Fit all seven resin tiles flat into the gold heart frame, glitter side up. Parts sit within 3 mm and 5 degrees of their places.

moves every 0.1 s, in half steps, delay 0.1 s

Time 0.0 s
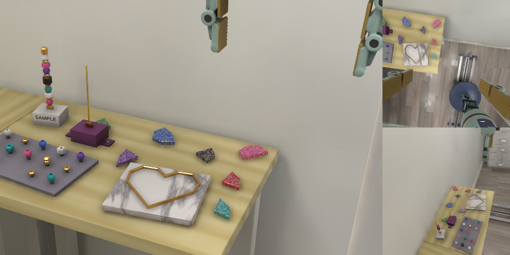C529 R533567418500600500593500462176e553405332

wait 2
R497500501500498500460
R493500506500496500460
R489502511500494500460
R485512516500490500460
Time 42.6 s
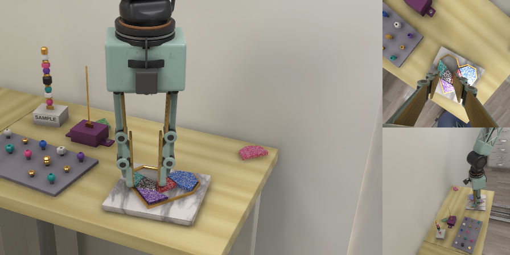C529 R484628446500600501599500510041e515452379

R536492522500498500500
R560494540500496500500
R578496553500494500500
R592498561500494500500
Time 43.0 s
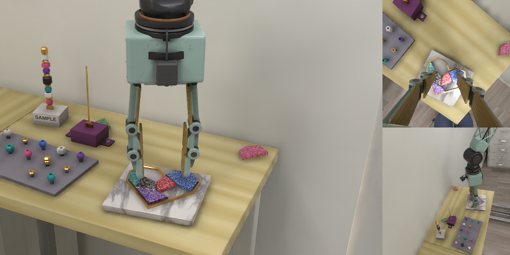C529 R493627452500600501599500512066e520451381

R600500564500494500500
R602500565501494498500
R602504565501494498500
R600506564501494498500
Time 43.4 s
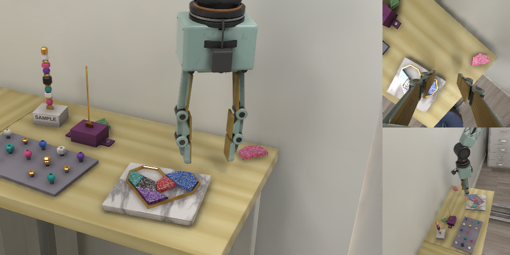C529 R514627465499600499599501517066e533454388

R596508562501494498500
R579506552
R560506540503496497500
R536506524
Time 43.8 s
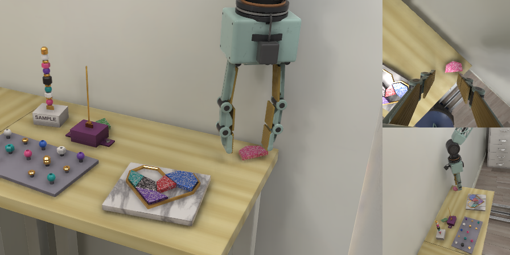C529 R532628477499600498598502520066e546460395

R517504511
R505502504
hold
R500500500
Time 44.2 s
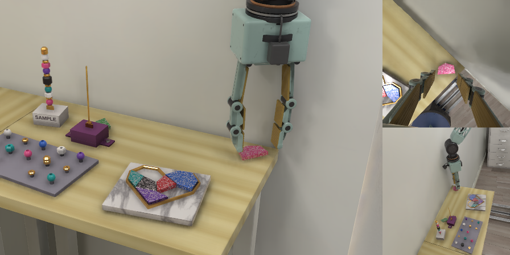C529 R536629479500600500598500522066e549461397

hold
hold
hold
R500506500
R499512502
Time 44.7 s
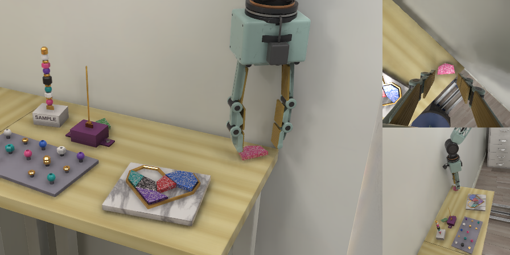C529 R536629479500600500598500522066e548461397

R499518502
R497520501
R498518499
R500516500
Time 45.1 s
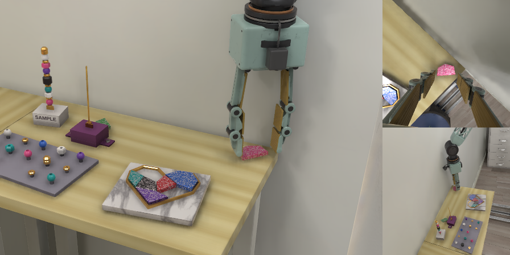C529 R535632479500600500598500522066e548463398

R500508500
R500504500500498500482
R500502500
hold
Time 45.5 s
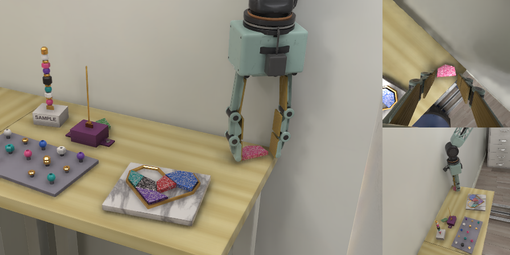C529 R535634479500600500598500522066e548465399

hold
hold
hold
R500498500
R500494500500500500490
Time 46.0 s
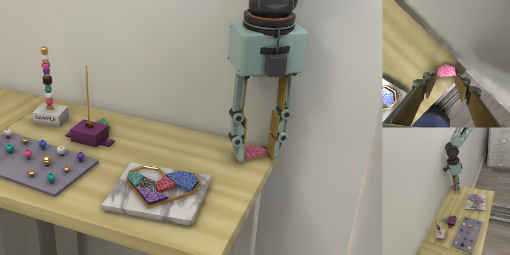C529 R535634479500600500597500522056e548465399

R500488500
R498480499500502500500
R494474498500504500500
R480472490500512500500
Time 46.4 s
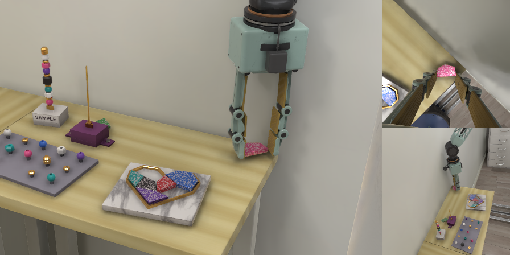C529 R535632479500600500598500522055e548463398

R463472479500522500500
R439476468498536499500
R418482458498546499500
R403494452498556499500
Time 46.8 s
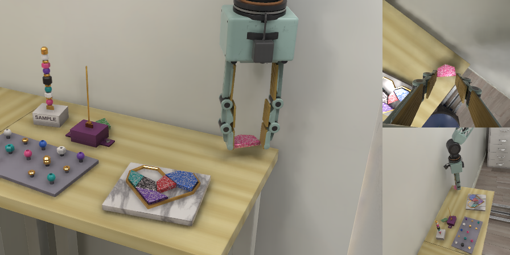C529 R528626476500600501600500506055e544458394

R398498448498560499500
R395500449499560502500
R396502447499560504500
R398504448499560504500
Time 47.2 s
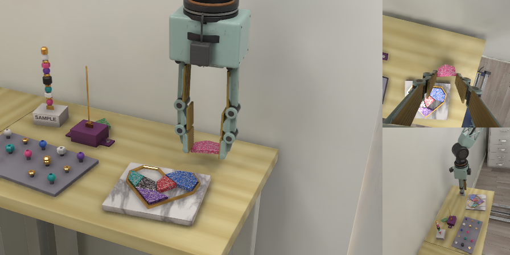C529 R507625466501600500594499465055e530455388

R403506452499558502500
R420506459499548502500
R439506468499538502500
R462504481499524504500
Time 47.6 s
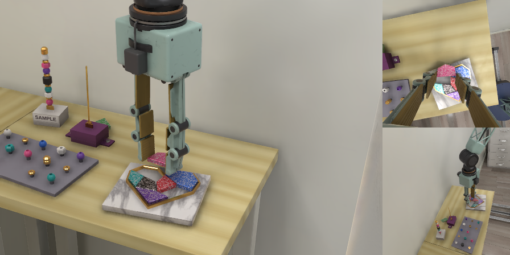C529 R488626456501600501572499431055e518454383

R479504492497512503500
hold
R500500500499500502500
hold
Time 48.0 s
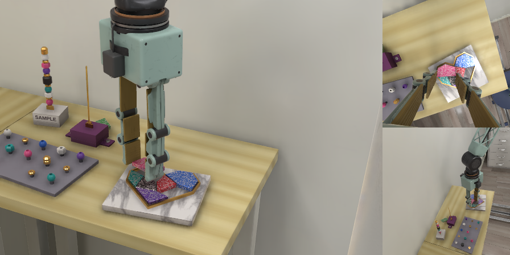C529 R482627453500600500564499423055e515455382

hold
hold
R498502499
R499506497
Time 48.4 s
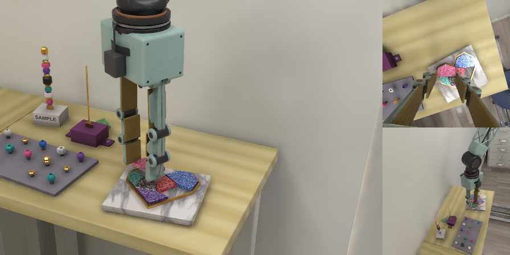C529 R482627453500600500564500423055e515455382

R499508497
R500508500
R500506500
R500506500
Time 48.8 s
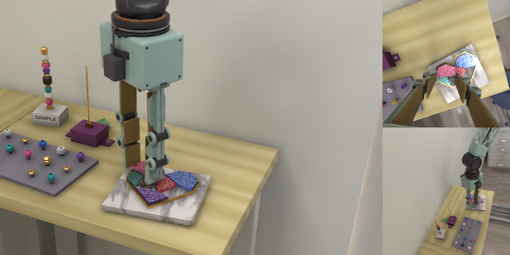C529 R482629453500600500564500423055e514455382

R500504500
R500504500
hold
hold
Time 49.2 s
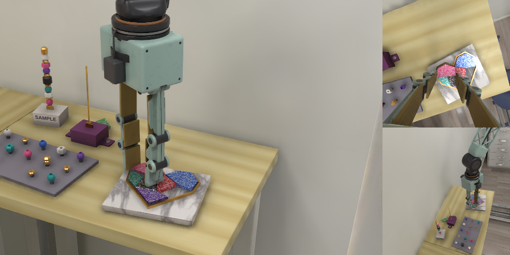C529 R482630453500600500564500423055e514456383

hold
R500498500
R499498502500500500510
R499498502500500500508
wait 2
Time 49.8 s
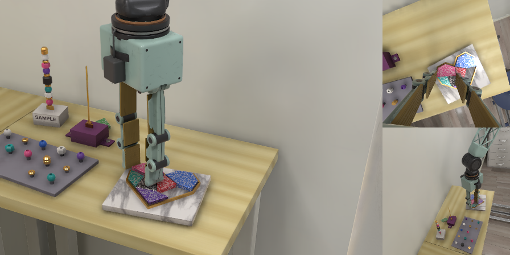C529 R482629453500600500564500423062e514456383

hold
R500498500
R500496500
R502494501
R502492507500500500485
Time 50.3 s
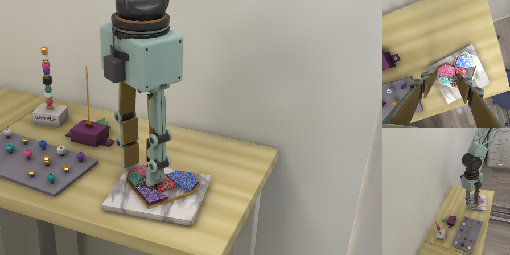C529 R482629453500600500564500423064e514456382

R502492522
R503492544
R500496573
R494496599
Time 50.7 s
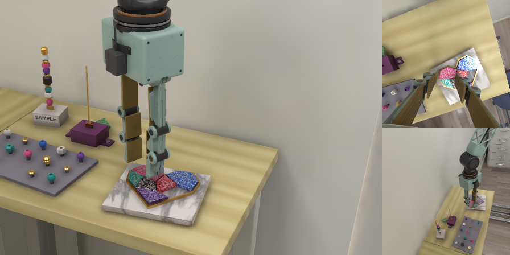C529 R482627457500600500564500423049e515457384

R484500614
R471502620
R455502618
R440506612504496501500
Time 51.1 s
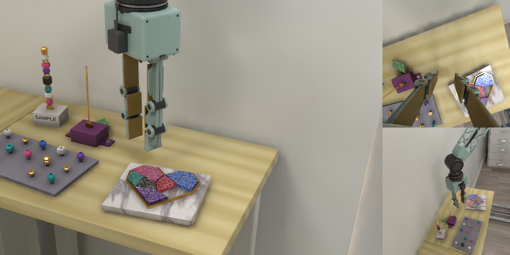C529 R480626479500600498564498423049e515471394

R430508600506490502500
R424510587506484500500
R427510568506482500500
R437510553506480502500
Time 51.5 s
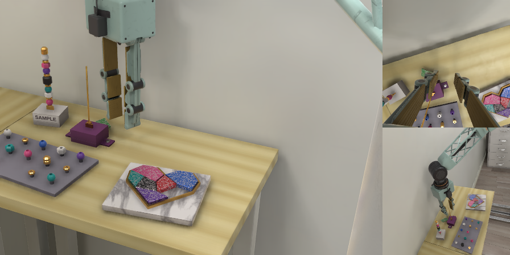C529 R467627500501600497569497427049e509495403

R460508532507484505500
R476506517505490504500
R489502506
hold
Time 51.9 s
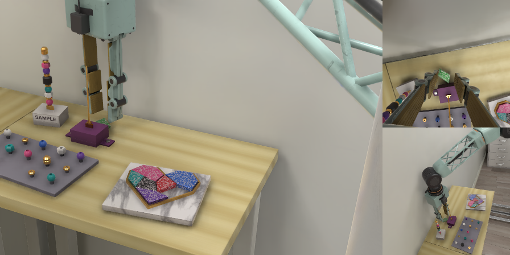C529 R458628507500600499576499435049e504509406

hold
R500498500502500501500
R500502500
R499506502
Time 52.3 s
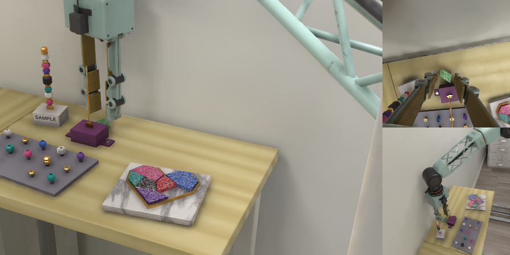C529 R457629508500600499577500436049e504509406

R499510502
R499518502
R499520502
R499520502
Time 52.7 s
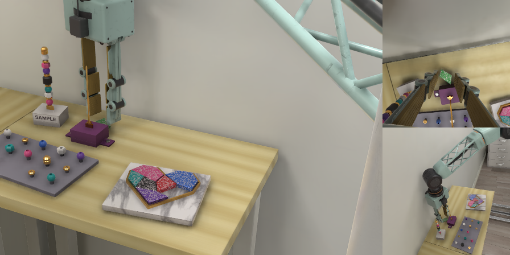C529 R457630508500600500577500436049e504510406

R499516502
R500508500
R500506500500500500482
hold
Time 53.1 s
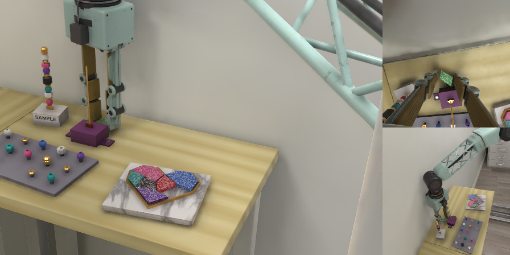C529 R457634508500600500577500436049e503512407

hold
hold
R500498500
R500494500
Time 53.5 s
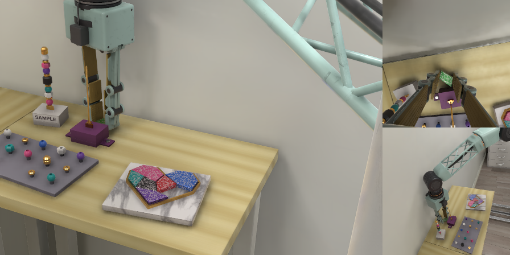C529 R457634508500600500577500436038e503513407

R501488503
R503482503500500500490
R506476502500498500500
R518470498500488500500
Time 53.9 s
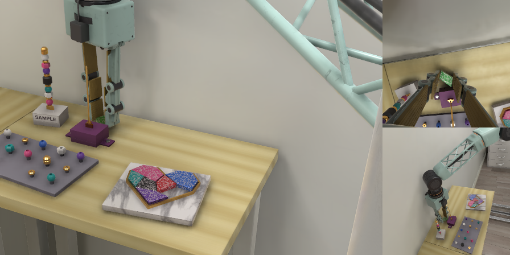C529 R457632508500600500577500436038e504512406

R533470493500478500500
R557476485500466500500
R577482478500454500500
R588490465498444499500
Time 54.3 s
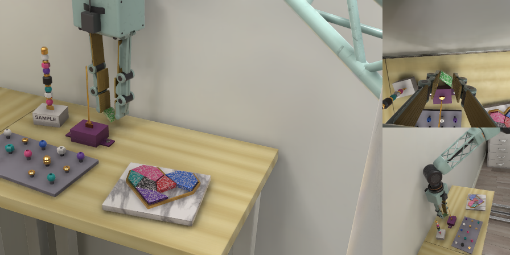C529 R464627507500600500585500448038e508501405

R589494453498440499500
R580498436498440499500
R570496424497440497500
R553498413497438497500
